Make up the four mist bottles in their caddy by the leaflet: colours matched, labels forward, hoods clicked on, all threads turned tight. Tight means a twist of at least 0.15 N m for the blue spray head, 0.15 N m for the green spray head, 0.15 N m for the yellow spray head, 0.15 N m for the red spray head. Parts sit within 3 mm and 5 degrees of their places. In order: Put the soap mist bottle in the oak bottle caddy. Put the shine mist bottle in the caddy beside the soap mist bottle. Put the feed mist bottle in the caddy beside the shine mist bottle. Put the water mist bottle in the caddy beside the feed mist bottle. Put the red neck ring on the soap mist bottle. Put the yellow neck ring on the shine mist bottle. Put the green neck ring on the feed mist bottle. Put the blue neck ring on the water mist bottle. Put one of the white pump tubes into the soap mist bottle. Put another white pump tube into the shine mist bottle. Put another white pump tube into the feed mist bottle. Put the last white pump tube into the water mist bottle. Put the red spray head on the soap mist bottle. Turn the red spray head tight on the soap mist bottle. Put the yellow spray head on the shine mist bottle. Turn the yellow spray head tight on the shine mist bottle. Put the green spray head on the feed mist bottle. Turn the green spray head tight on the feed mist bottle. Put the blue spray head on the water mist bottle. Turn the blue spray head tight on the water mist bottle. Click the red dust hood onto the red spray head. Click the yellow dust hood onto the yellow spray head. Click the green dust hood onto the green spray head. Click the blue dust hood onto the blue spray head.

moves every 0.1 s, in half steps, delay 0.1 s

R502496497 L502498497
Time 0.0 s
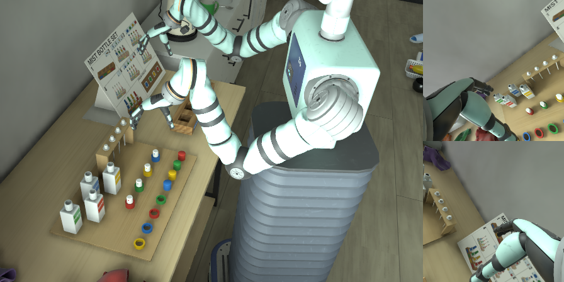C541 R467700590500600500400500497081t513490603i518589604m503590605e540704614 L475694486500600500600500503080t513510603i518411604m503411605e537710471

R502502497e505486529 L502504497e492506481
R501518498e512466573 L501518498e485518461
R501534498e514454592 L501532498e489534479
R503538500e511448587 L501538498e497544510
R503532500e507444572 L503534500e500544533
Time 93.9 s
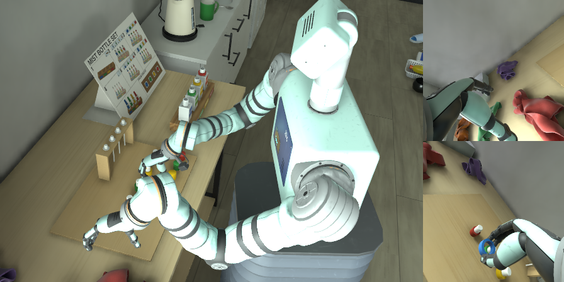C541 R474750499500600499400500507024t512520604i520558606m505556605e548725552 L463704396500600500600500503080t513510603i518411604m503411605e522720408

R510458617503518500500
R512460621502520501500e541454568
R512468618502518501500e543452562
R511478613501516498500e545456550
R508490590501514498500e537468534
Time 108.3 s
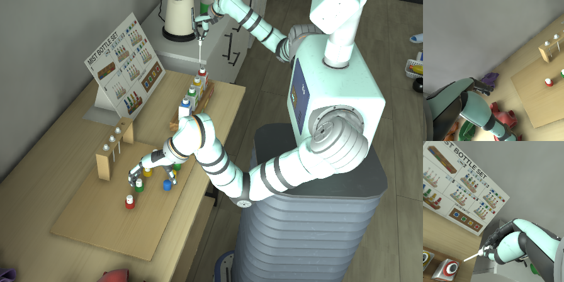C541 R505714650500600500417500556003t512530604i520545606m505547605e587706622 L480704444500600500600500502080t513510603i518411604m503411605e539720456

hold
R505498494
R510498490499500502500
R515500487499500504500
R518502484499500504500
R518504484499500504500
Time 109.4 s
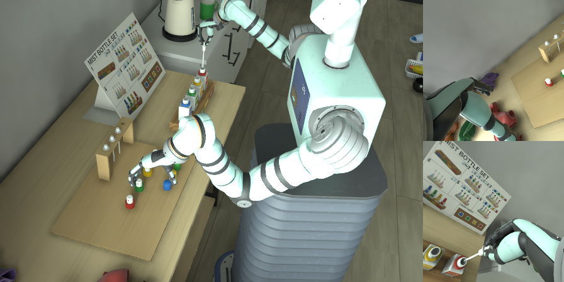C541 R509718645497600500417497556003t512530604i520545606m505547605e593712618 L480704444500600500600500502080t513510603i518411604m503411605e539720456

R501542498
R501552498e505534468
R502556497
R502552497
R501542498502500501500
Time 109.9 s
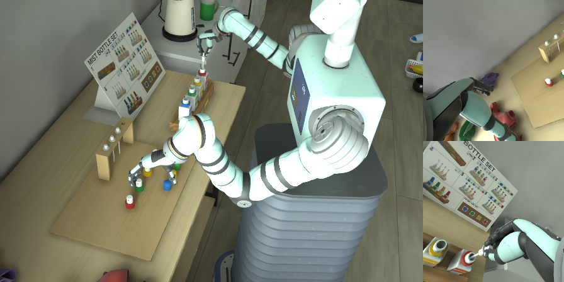C541 R510732645497600499417498556003t512530604i520545606m505547605e595719611 L480704444500600500600500502080t513510603i518411604m503411605e539720456

R501530498
R502524497
R502520497
R501516498
R501514498
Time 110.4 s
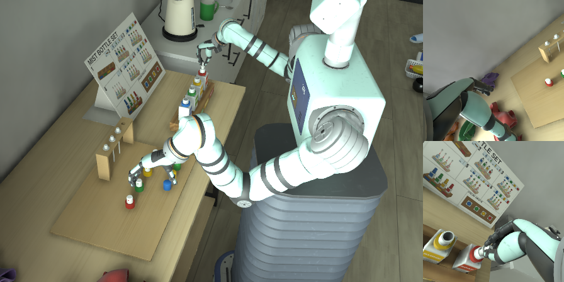C541 R509741645496600500417497556003t512530604i520545606m505547605e596722608 L480704444500600500600500502080t513510603i518411604m503411605e539720456

R501510498
R503506500
R504502498
R502498497
Rt502510496m500495498
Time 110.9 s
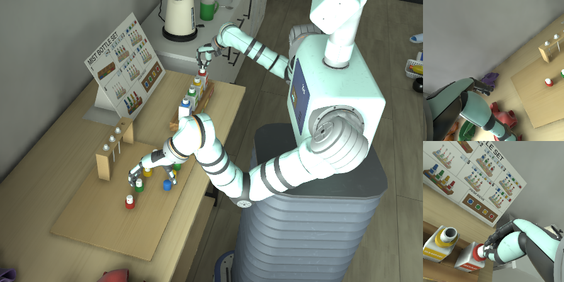C541 R510744645496600500417497556003t512530604i520545606m505547605e596722607 L480704444500600500600500502080t513510603i518411604m503411605e539720456

R501498498
hold
hold
Rt501505499i499497499m500497499
R501496498t500500501i500500501m499500500
R501494498t500499500i500501500m500501500
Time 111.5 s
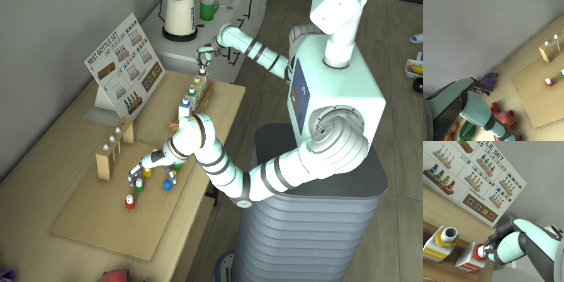C541 R509744645496600500417497556005t513529604i520546606m505548605e596722607 L480704444500600500600500502080t513510603i518411604m503411605e539720456

R501490498t500499500i500502500m500502500
R501476496500498500500t500498500i500504500m500503500
R495460486500496500500t500498500i500503499m500503500
R475456460500494500500t500493499i501513498m500507500
R453460430500490500500t500494500i500510499m500505500e458502502
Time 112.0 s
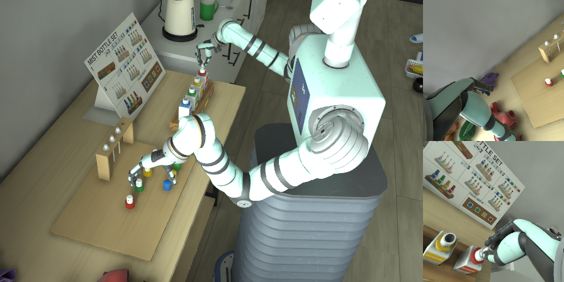C541 R507737641496600500416497554011t512526605i520548606m505552605e594721609 L480704444500600500600500502080t513510603i518411604m503411605e539720456

R441468410500486500500t500497500e444508497
R434474400498484499500e437508494
R430480397498484499500m500501500e430508489
R430484397500484500500e426506481
R432488399500484500500
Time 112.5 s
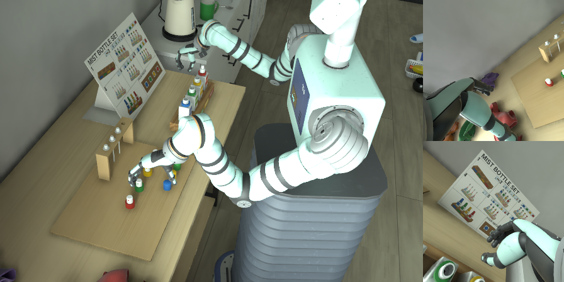C541 R488732615498600500409498542021t512523605i520556606m505556605e576723606 L480704444500600500600500502080t513510603i518411604m503411605e539720456

R433490397500484500500
R432492396500484500500
R430494395498484499500
R430496397498486499500
R430498397500486500500
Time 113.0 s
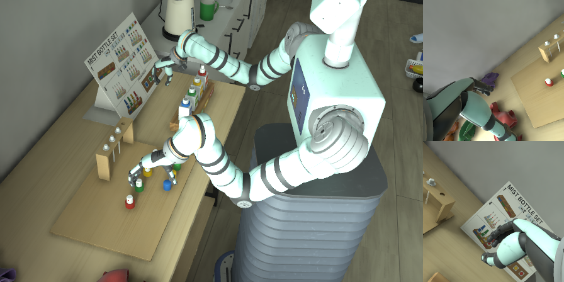C541 R469731587499600500404499528021t512523605i520556606m505556605e554723596 L480704444500600500600500502080t513510603i518411604m503411605e539720456

R432500396500484500500
R433502397499484502500
R432506399499484502500
R432510399499484502500
R437514405500486500500
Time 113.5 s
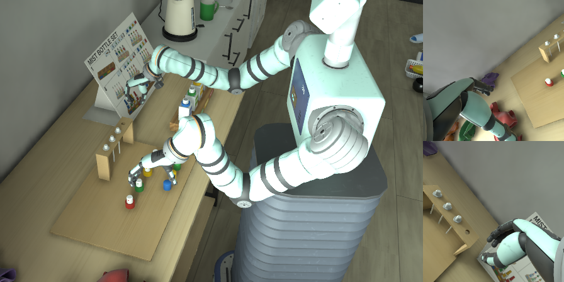C541 R449733558500600500401500514021t512523605i520556606m505556605e535718581 L480704444500600500600500502080t513510603i518411604m503411605e539720456

R444518416500486500500
R461524439499490502500
R480526467498494503500
R493516487
R501504498499498502500
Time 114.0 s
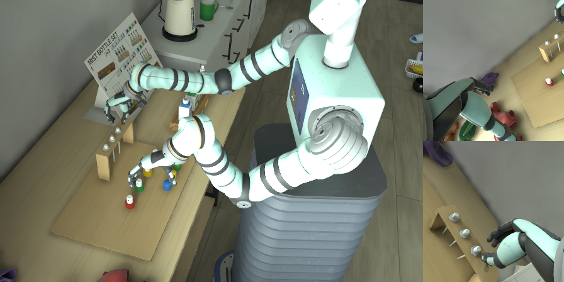C541 R439739544500600500400500506021t512523605i520556606m505556605e528713573 L480704444500600500600500502080t513510603i518411604m503411605e539720456

hold
hold
hold
hold
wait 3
R502512494
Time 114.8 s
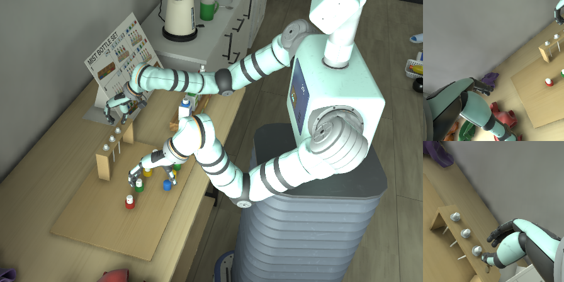C541 R439739544500600500400500505021t512523605i520556606m505556605e528714573 L480704444500600500600500502080t513510603i518411604m503411605e539720456

R501526488
R500528490
R502522494
R502512497
hold
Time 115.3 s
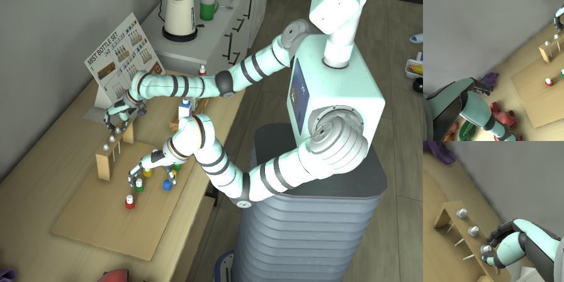C541 R439746542500600500400500505021t512523605i520556606m505556605e529715572 L480704444500600500600500502080t513510603i518411604m503411605e539720456

hold
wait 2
Rt500503500i500495500m500497500
Rt500505500i500493500m500495500
Rt500505500
Rt500505500i500493499m500495500
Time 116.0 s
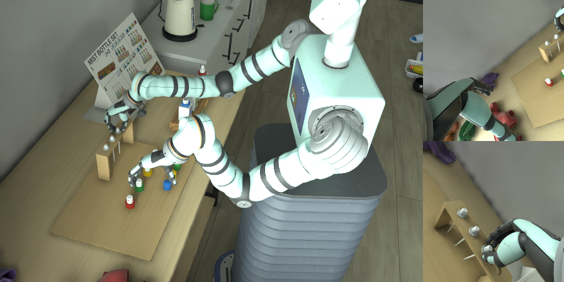C541 R439746542500600500400500505012t513527605i520551606m505552605e529715572 L480704444500600500600500502080t513510603i518411604m503411605e539720456

Rt500505500i500493499m500495500
Rt500505500i500494500m500495500
Rt500500499i500499500m500495500
Rt501504499i499498499m500499499
Rt501509497i499496498m500497498
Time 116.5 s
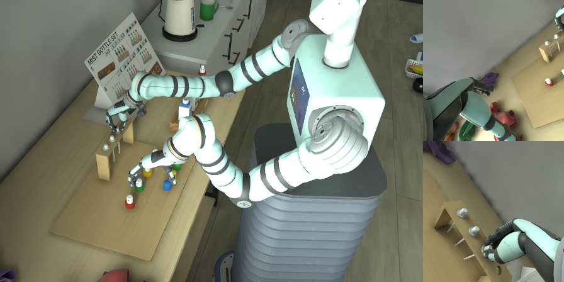C541 R439746542500600500400500505006t512528605i520546606m505547606e529715572 L480704444500600500600500502080t513510603i518411604m503411605e539720456

Rt501512496i499495498
R503494500m500496498
R503472500t501510497
R502446501i498495498m500495498
R503418500t501508498
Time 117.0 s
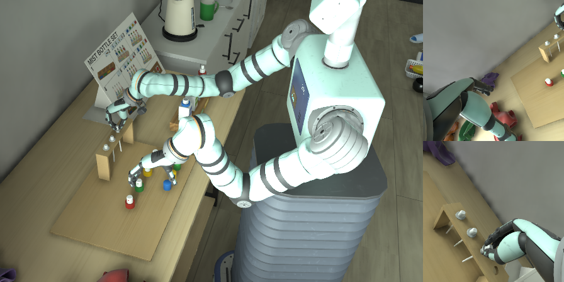C541 R439740542500600500400500505004t513531604i521546605m505548605e528714572 L480704444500600500600500502080t513510603i518411604m503411605e539720456

R503398500
R503392500t501510497i499494498
R505400504501502498500t501512496m500494497e469466494
R522422527501506498500t501513495i498493497
R539444554500510500500
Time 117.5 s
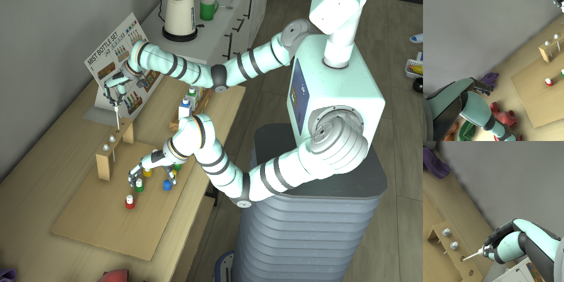C541 R441715545500600500400500507003t513531604i521545605m506548605e523708571 L480704444500600500600500502080t513510603i518411604m503411605e539720457

R553460575500512500500
R562472586501512498500m499493497
R564480590501514498500
R565484589501514498500
R567486590501514498500
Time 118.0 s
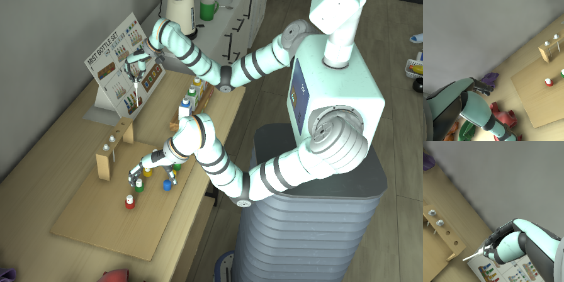C541 R457708568499600499402499519003t513531604i520546605m505548605e531715579 L480704444500600500600500502080t513510603i518411604m503411605e539720457

R565488592501514498500
R565492592501514498500
R565494592501514498500
R565494592501514498500e539510538
R565496592501514498500e543506546
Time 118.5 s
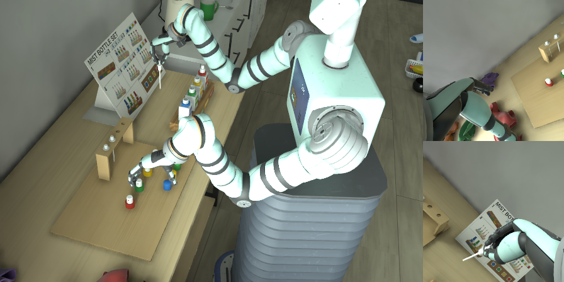C541 R474706593499600500405499531003t513531604i520546605m505548605e542720588 L480704444500600500600500502080t513510603i518411604m503411605e539720457

R565500592501512498500e560498570
R567502590500512497500e578488589
R567504590500514497500e574490571
R564508588500514500500e560502537
R560514582500512500500e553510516
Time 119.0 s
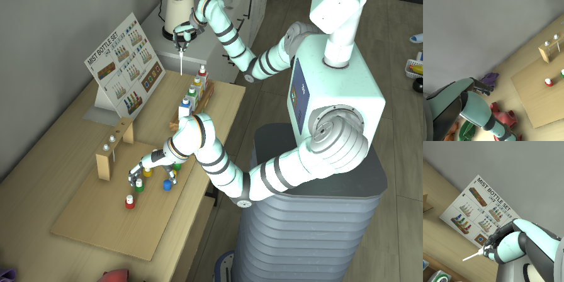C541 R491708619499600499410500543003t513531604i520546605m505548605e560719605 L480704444500600500600500502080t513510603i518411604m503411605e539720457

R553518575501512498500e546510506
R539524551503510500500e535514494
R523528526503506500500
R511518509
hold
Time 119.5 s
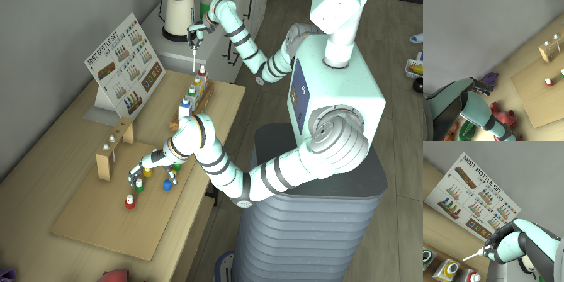C541 R500715631500600500413500549003t513531604i520546605m505548605e569723604 L480704444500600500600500502080t513510603i518411604m503411605e539720456

hold
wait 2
Rt500512496i499494498
R501494496
hold
hold
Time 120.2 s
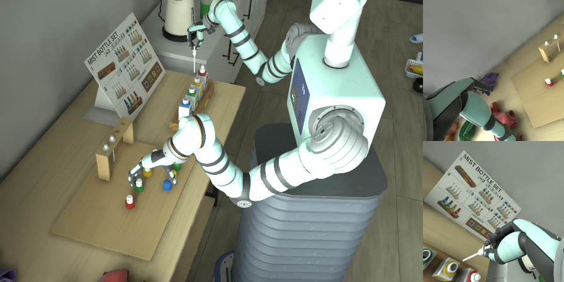C541 R500715631500600500413500549003t512531604i520546605m505548605e569723604 L480704444500600500600500502080t513510603i518411604m503411605e539720456

Rt499508498i499496499m500495498
hold
R504496498
R509498492t500509497
R513500487500500503500
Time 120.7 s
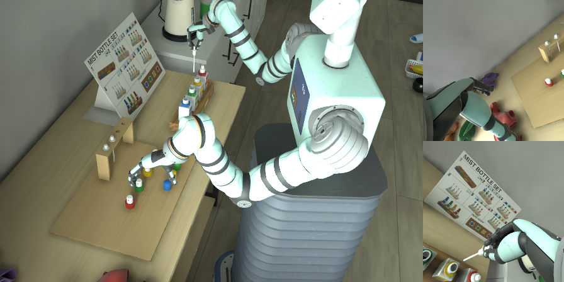C541 R500715631500600500413500549004t512530605i520545606m505548605e569723604 L480704444500600500600500502080t513510603i518411604m503411605e539720456

R517502485502500504500
R521504483503500505500
R517504485502500504500
R511506489500500503500
R509510492
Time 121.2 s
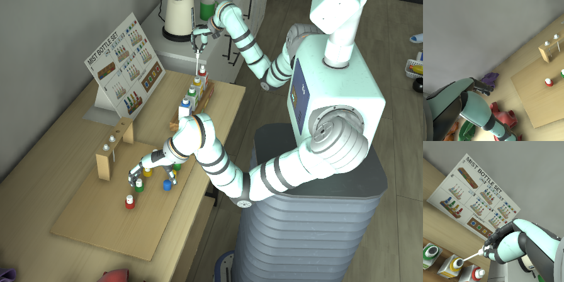C541 R504716628496600502413496549004t512531605i520545606m505548605e575726601 L480704444500600500600500502080t513510603i518411604m503411605e539720456

R506514495
R502524497
R501536498
R502548497
R502556497
